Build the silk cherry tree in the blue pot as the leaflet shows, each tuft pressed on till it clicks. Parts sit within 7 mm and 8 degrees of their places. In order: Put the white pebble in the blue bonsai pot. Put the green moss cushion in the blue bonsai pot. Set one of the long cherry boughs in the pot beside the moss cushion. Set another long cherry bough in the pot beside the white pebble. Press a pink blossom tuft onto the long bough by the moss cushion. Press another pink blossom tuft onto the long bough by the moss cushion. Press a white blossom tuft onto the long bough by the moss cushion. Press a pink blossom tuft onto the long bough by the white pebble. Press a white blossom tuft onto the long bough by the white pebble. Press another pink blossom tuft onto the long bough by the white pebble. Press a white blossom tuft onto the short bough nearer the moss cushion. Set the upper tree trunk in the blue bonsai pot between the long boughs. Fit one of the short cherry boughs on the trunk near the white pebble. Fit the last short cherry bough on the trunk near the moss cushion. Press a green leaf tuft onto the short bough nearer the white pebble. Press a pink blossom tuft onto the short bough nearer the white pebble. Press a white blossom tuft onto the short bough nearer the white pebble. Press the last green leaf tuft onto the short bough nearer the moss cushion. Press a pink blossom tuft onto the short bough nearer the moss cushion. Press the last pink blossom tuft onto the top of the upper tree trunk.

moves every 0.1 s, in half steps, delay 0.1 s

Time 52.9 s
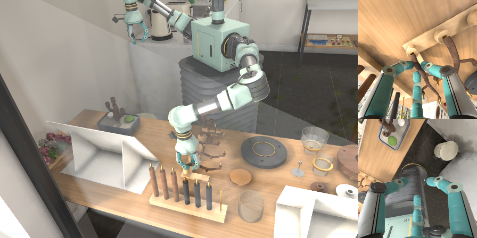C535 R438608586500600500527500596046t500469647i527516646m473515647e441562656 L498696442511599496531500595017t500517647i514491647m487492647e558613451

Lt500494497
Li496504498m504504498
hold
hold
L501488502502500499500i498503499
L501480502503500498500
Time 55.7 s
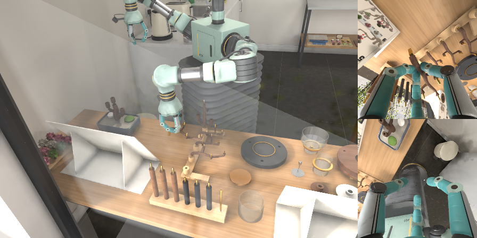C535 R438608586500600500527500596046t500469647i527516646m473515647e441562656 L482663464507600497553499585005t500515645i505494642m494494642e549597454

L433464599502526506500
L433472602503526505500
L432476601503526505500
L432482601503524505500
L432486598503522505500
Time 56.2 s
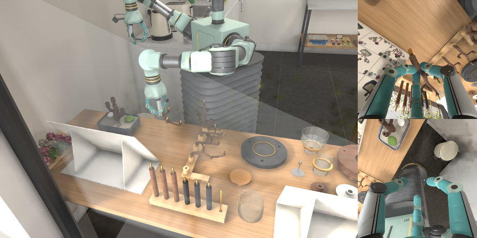C535 R438608586500600500527500596046t500469647i527516646m473515647e441562656 L466656486503600498569500572005t500515645i505494642m494494642e532592461

L439492590503518505500
L447500577502516503500
L462508557502512503500
L477512536
L490510517
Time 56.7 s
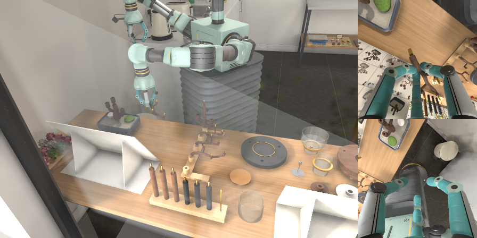C535 R437608587500600500527501596046t500469647i527516646m473515647e441562656 L453656504500600500578500563005t500515645i505494642m494494642e515591470

L497504507501502502500
hold
hold
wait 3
L505498497
hold
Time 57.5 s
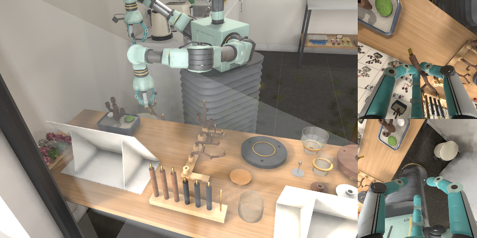C535 R438608586500600499527501596046t500469647i527516646m473515647e441562656 L451658505500600500579500562005t500515645i505494642m494494642e514593471

hold
hold
hold
B502496503
B507484512
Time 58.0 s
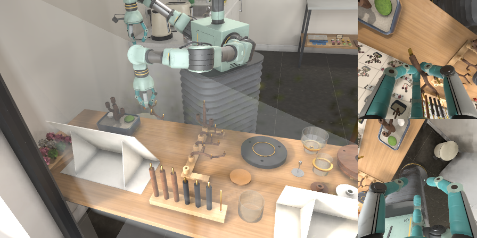C535 R438608586500600500527501596046t500469647i527516646m473515647e441562656 L452658505500600500579500562005t500515645i505494642m494494642e514593471

L500498503 B514470523
B519460531
B520457532
B517462528
B510476518
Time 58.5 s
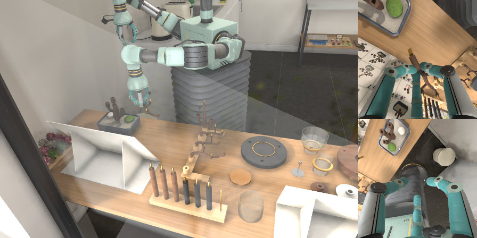C535 R422609587500600499518501598046t500469647i527516646m473515647e423562657 L443658507500600500573500569005t500515645i505494642m494494642e509593478

hold
hold
hold
hold
hold
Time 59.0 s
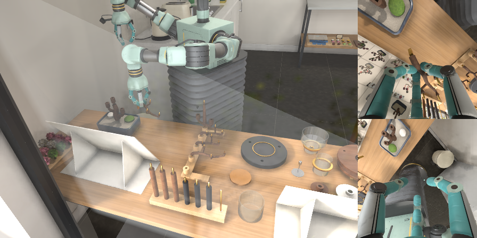C535 R422607586499600500516500599046t500469647i527516646m473515647e416561656 L445657506499600501571500570005t500515645i505494642m494494642e510593480

hold
hold
hold
hold
hold
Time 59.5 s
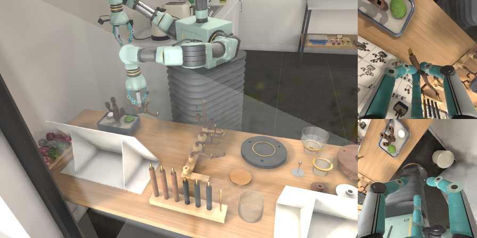C535 R420608587500600499516501599046t500469647i527516646m473515647e416562656 L443658507500600500571500570005t500515645i505494642m494494642e508593481

hold
hold
L488496514499494498500
L474494529498488494500
L454494550499478488500
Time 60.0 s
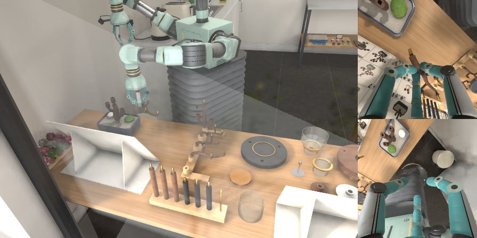C535 R420608587500600500516501599046t500469647i527516646m473515647e416562656 L442658508500600500570500572005t500515645i505494642m494494642e508593481

L438494564498468484500
L423498578499458481500
L416500582499454478500
L423506578500458480500
L436512565503464483500
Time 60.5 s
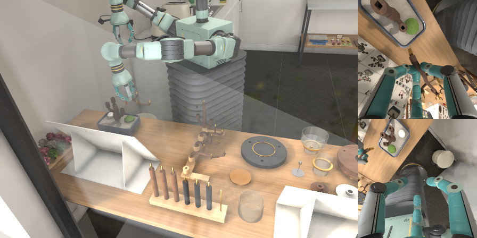C535 R420608587500600499516501599046t500469647i527516646m473515647e416562656 L424658525516599502544491589005t500515645i505494642m494494642e483593504

L457518546502474489500
L475518527501484494500
L491514511500492497500
L498510504
hold
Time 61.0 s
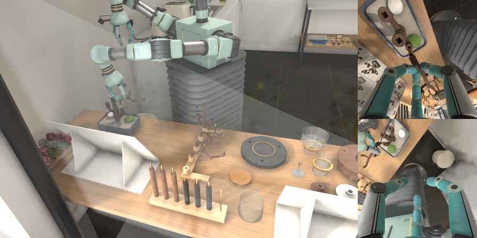C535 R420608587500600499516501599046t500469647i527516646m473515647e416562656 L418661532522597506531487594005t500515645i505494642m494494642e475598515

hold
hold
hold
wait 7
L507498500
hold
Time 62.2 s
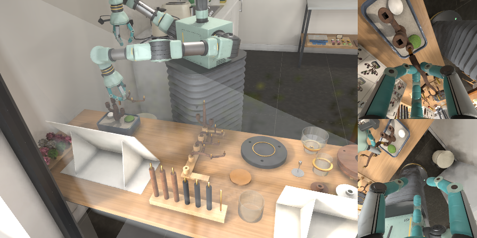C535 R420608587500600499516501599046t500469647i527516646m473515647e416562656 L417662532522597506531487594005t500515645i505494642m494494642e474598515

Lt500473483i479517481
L504496499
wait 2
L504502499498496494500
L504506499496494491500
L504510502493494487500
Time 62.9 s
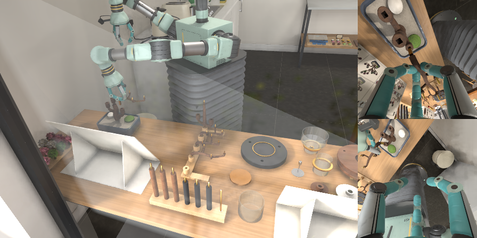C535 R420608587500600499516501599046t500469647i527516646m473515647e416562656 L418662531522597506530487594005t500515645i505494642m494494642e474598515

L504510502492496489500
L506514501
L506516501
L506520498
L504518499
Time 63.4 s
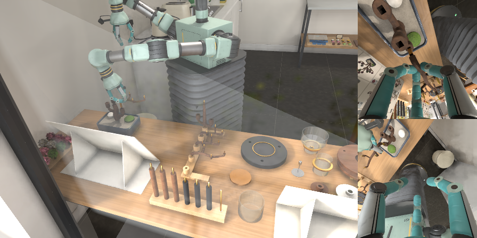C535 R420608587500600499516501599046t500469647i527516646m473515647e416562656 L418665532529596503526489596005t500515645i505494642m494494642e471601521

L504512499
hold
hold
hold
hold
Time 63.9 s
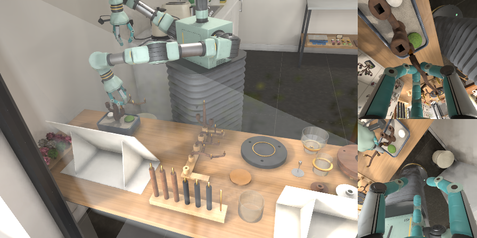C535 R420608587500600499516501599046t500469647i527516646m473515647e416562656 L418668532529596503527489596005t500515645i505494642m494494642e471603521

L504506499
L504514499
L506522501
L506520501
L506512501
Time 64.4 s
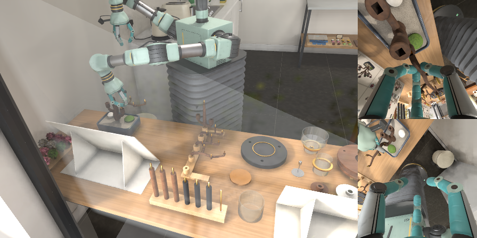C535 R420608587500600499516501599046t500469647i527516646m473515647e416562656 L418671532529596503526489596005t500515645i505494642m494494642e470604521

L504504499
hold
hold
Lt500486493i489509492m512509491
Lt500499500i499500500m501500500
Lt500501500i501499500m499499500
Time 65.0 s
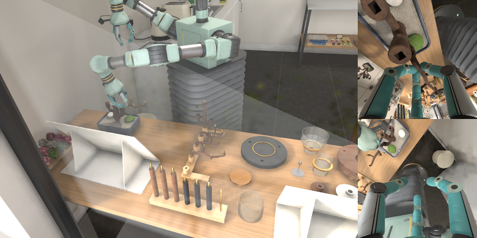C535 R420608587500600499516501599046t500469647i527516646m473515647e416562656 L418672532529596503526489596006t500515646i505494642m494494642e470605521

Lt500502499i502499500m498499500
Lt500503499i503499500m498499500
Lt500506500i508497501m493497501
L506496501t500506500i512496503m490497502
Lt500504501m491497503
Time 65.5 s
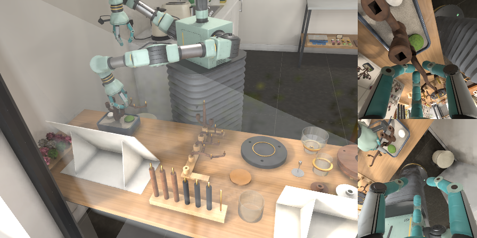C535 R420608587500600499516501599046t500469647i527516646m473515647e416562656 L418673532529596503527489596018t500522646i511490643m488491643e470605521

L504496499i507498503m493498503
Li504499502
hold
L506496501
L503488500i501500500m499499500
L497476500
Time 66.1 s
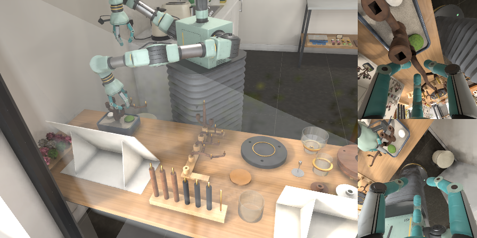C535 R420608587500600499516501599046t500469647i527516646m473515647e416562656 L418672532529596503527489596032t500525647i520488646m480488647e470605521

L494464499m499500500
L497456500
L507450493
L526442481
L549440462500500503500
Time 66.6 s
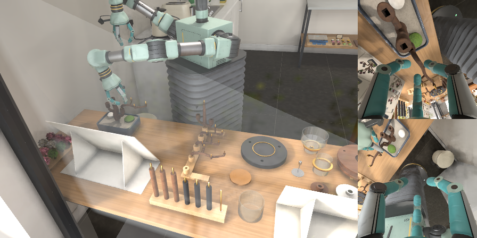C535 R420608587500600499516501599046t500469647i527516646m473515647e416562656 L417664531529596503527489596033t500525647i521488646m479488647e470601523

L574446442498500504500
L591462428499500506500
L601476421499500506500e587476384
L602488419
L602496419498500504500
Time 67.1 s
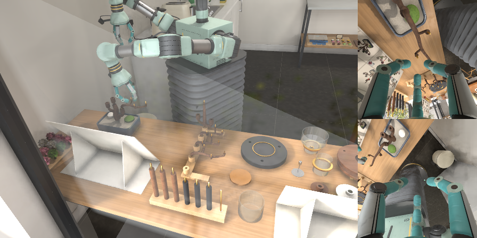C535 R420608587500600499516501599046t500469647i527516646m473515647e416562656 L436655515525597501527492596033t500525647i521488646m479488647e490590497

L602504419498502504500
L602510419499502506500
L601514418499502506500
L601516418499500506500
L601518421498500504500
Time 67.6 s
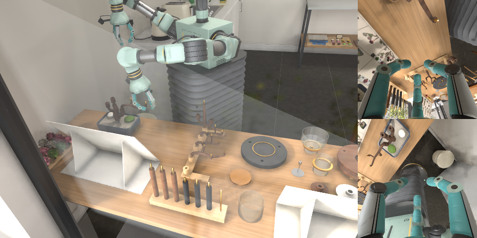C535 R420608587500600499516501599046t500469647i527516646m473515647e416562656 L459657497521598500529494596033t500525647i521488646m479488647e514590479

L601522421498500504500
L599526422496502505500
L596530421497502507500
L597532423
L596534424499500506500
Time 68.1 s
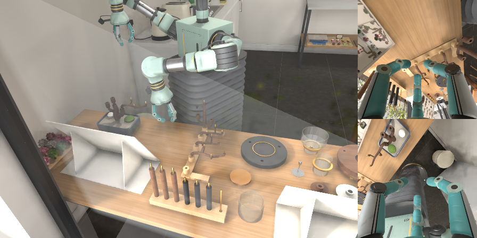C535 R420608587500600499516501599046t500469647i527516646m473515647e416562656 L479663480516599498530497595033t500525647i521488646m479488647e535592470

L594540425498500504500
L592544426496500505500
L584546432498502504500
L571546444498502504500
L552542460
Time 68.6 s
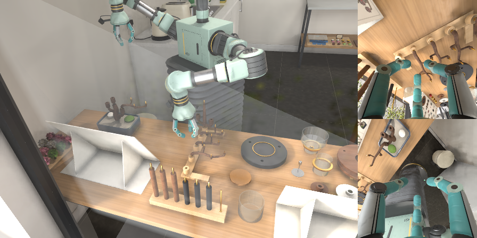C535 R420608587500600500516501599046t500469647i527516646m473515647e416562656 L501674463512599497530499595033t500525647i521488646m479488647e563601467

L534536476498500501500
L518526487
L509516496
L503508500
hold
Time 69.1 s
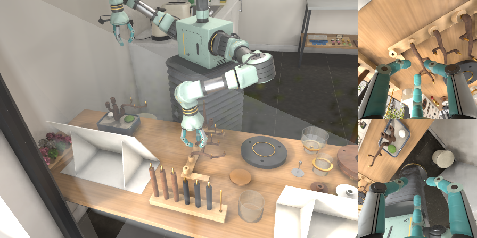C535 R420608586500600500516500599046t500469647i527516646m473515647e416562656 L505680459512599496530500595033t500525647i521488646m479488647e567604467

hold
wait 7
L498496504
hold
L498496504
hold
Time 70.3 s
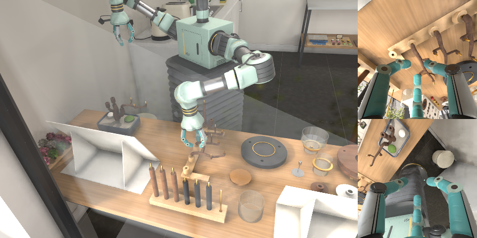C535 R420608587500600500516500599046t500469647i527516646m473515647e416562656 L505681459512599496530500595033t500525647i521488646m479488647e566605467

hold
L500514503
L500534503
L498554501
L498560501
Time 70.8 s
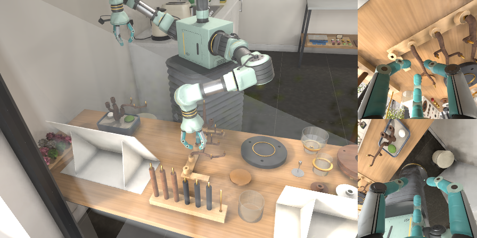C535 R420608587500600500516501599046t500469647i527516646m473515647e416562656 L505685459512599496530500595033t500525647i521488646m479488647e566606467

L500556503
L500544503
L501524502
L501508502
hold
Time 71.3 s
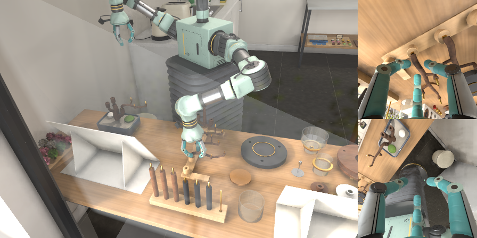C535 R420608586500600500516500599046t500469647i527516646m473515647e416562656 L504695459512599496530500595033t500525647i521488646m479488647e563611466

hold
Lt500491500i493504500m505503500
Lt500490500i491505500
Lt500494500i496503500m505503500
Li496503500m505503500
Lt500497499i497502499m503501499
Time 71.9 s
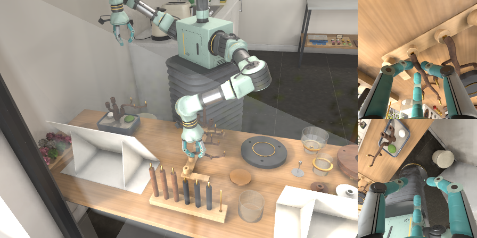C535 R420608587500600500516500599046t500469647i527516646m473515647e416562656 L504695459512599496530500595020t500517647i515491647m483491647e563611466

Lt500493497i493505496m506503496
Lt500492496i492506495m506504496
Lm505504497
Lt500492497i495505498m505504498
Li497504498m504504498
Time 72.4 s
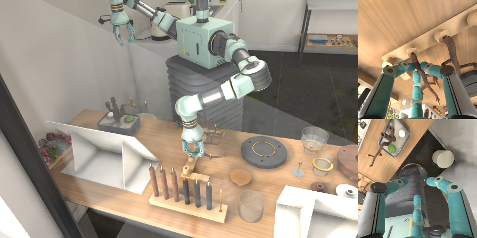C535 R420608587500600500516500599046t500469647i527516646m473515647e416562656 L504695459512599496530500595012t500516646i510492645m489492645e563611466

hold
hold
L501490502502500499500
L501482502503500498500
L501470502
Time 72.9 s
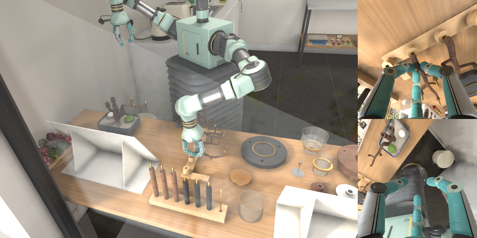C535 R420608587500600500516500599046t500469647i527516646m473515647e416562656 L505695459512599497530499595010t500515647i509492644m490492644e563611466

L500466503
L500466503
L500470503
L501478502
hold
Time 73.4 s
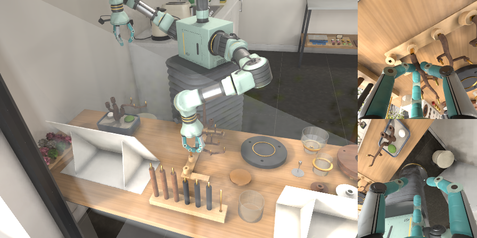C535 R420608587500600500516500599046t500469647i527516646m473515647e416562656 L504689459513599498530498595010t500515647i508492644m490492644e564608466

hold
hold
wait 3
R494502516500502500500 L500480503500502500500t500487494i490508494m509508494
R484508533500506500500 L496462505501504502500t500479488i481514486m518513486
R472516554500510500500 L486438515501508502500t500476485i479516482m521515483
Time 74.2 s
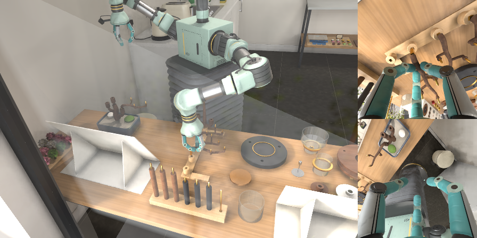C535 R420608587500600500516500599046t500469647i527516646m473515647e416562657 L505687459513599498531498595008t500515647i507492644m492493644e564608467

R464522570500514500500 L473424527500510503500t500476486i481515484m519514485
R458534582500518500500 L453418544500514503500
R454546587500522500500 L436420555501516504500
R460556575500522500500 L423428565502518503500t500478487i482514486
R470556558500518500500 L417436569502520503500i483514486m518513486
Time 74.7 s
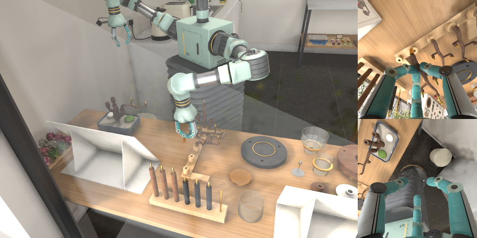C535 R412615602500600500528500596046t500469647i527516646m473515647e415569671 L497672465510599497539499592005t500514646i504493642m494493643e560600467

R483550534502512499500 L415446573502522506500
R493538517500508500500 L413454574502522506500
R499522506 L413462574502522506500
L412466576503522505500t500479488m517513487
L410472577503522505500
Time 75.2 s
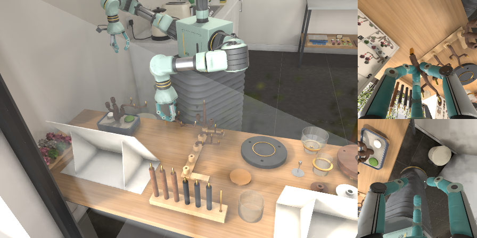C535 R407625610500600500537500593046t500469647i527516646m473515647e413578679 L477660481506600497553499584005t500514646i504493643m493493643e542593469

L408476578505520507500i484514487
L408482578502520506500
L412486576502518506500
L418492568502516506500
L431500559503512505500
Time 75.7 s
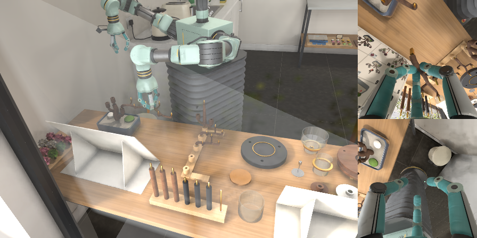C535 R407626610500600499537500593046t500469647i527516646m473515647e413578679 L455656498502600498567500575005t500514646i504493643m493493643e520590476

L451508542502508503500
L470512527501506502500
L487510512
L496504505
hold
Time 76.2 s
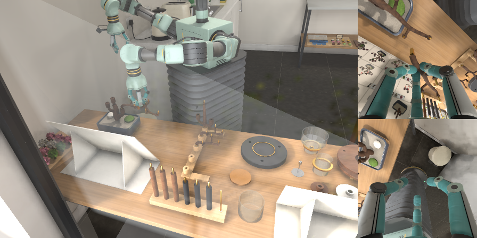C535 R407626610500600499537501593046t500469647i527516646m473515647e413578679 L444657507501600500571500570005t500514646i504493643m493493643e509591481

hold
R503498500
hold
L503498498
L505498497
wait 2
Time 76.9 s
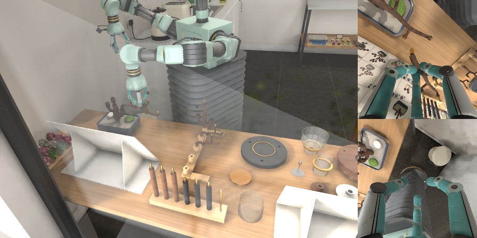C535 R407626610500600499537501593046t500469647i527516646m473515647e413578679 L443658507500600500571500570005t500514646i504493643m493493643e509591481

L504498499
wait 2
B501496504
B506485515
B512471530
B517458542
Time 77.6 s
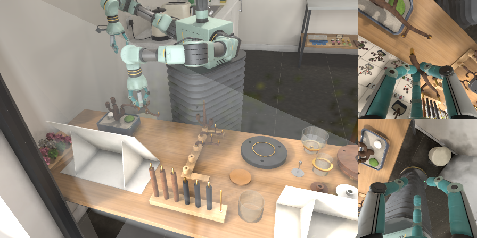C535 R405625608499600500535501594046t500469647i527516646m473515647e405578677 L445658506500600500569500572005t500514646i504493643m493493643e509591483

B520451548
B520452547
B517459541
B512472529
L515496494 B506487514
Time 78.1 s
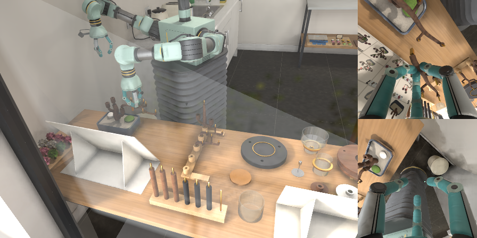C535 R382627602501600499521501598046t500469647i527516646m473515647e379578671 L437658507501600499558500581005t500514646i504493643m493493643e507591492

R517490496501500502500
hold
hold
hold
hold
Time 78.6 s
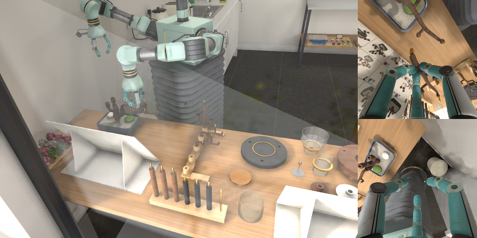C535 R383625599500600500518500598046t500469647i527516646m473515647e375577669 L439658506500600500556500583005t500514646i504493643m493493643e508591493

hold
R504498499
hold
hold
hold
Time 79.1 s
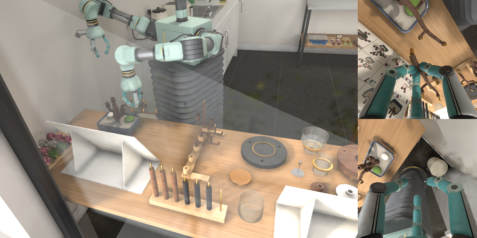C535 R382626599500600500518500598046t500469647i527516646m473515647e374578669 L438658506500600500556500583005t500514646i504493643m493493643e507591493

hold
L498488504500490500500
L493480507499476498500
L484470516500460497500
L475470523500448497500
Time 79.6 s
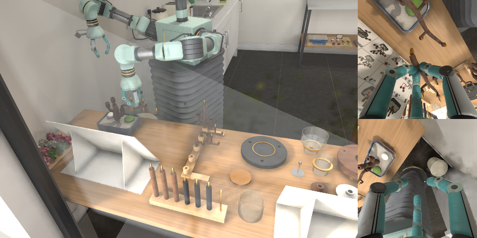C535 R381626599500600500518500598046t500469647i527516646m473515647e374578669 L437656506500600500551500586005t500514646i504493643m493493643e506591494

L465472530502438496500
L460476534502430496500
L460480534502426496500
L460482534502424496500
L462484532503424498500
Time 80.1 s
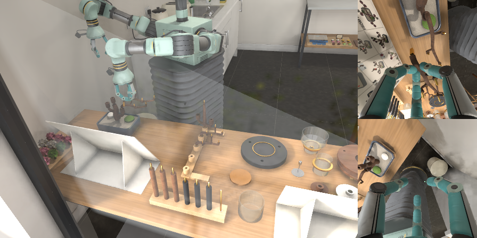C535 R381626600500600500518500598046t500469647i527516646m473515647e374578669 L429651513503600502505498600005t500514646i504493643m493493643e497589499

L464486533503424498500
L465490530503424498500
L465490530504424499500
L465490530504424499500
L465490530504424499500
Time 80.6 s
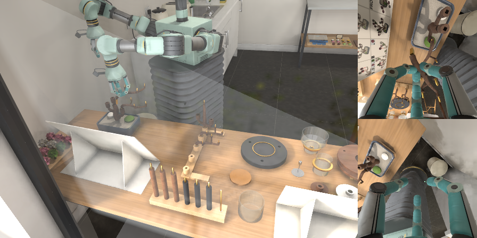C535 R381626599500600500518500598046t500469647i527516646m473515647e374578669 L420649520503600507448496585005t500514646i504493643m493493643e488590503

L467492529504424499500
L467494529506424501500
L468494530507424503500
L468496530505424504500e474524511
L468496530504424502500e475526513
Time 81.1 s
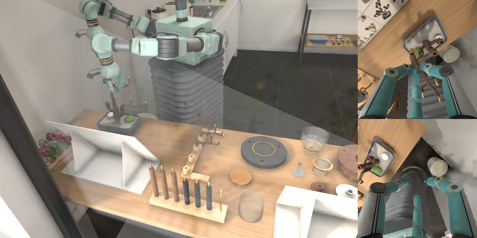C535 R381626600500600500518500598046t500469647i527516646m473515647e374578669 L411647526498599512409493541005t500514646i504493643m493493643e482593506

L465496530504424502500
L465496530505424504500
L466498532505424504500
L466500532503424505500
L464502533503424505500
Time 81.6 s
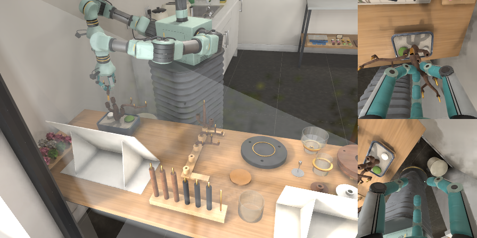C535 R381626600500600500518500598046t500469647i527516646m473515647e374578669 L402647533489599511402491482005t500514646i504493643m493493643e477597509

L464504536503424505500
L461506535502424506500
L460510536501424504500
L461516535501426504500
L466522532501432504500
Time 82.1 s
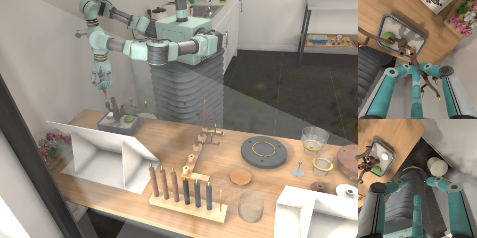C535 R381626599500600500518500598046t500469647i527516646m473515647e375578669 L393649541481598504429489430005t500514646i504493643m493493643e470600515

L473524527499442506500
L483522517499456506500m516512487
L493520510500468503500
L500514503500480503500i485513487
L501508502500488500500
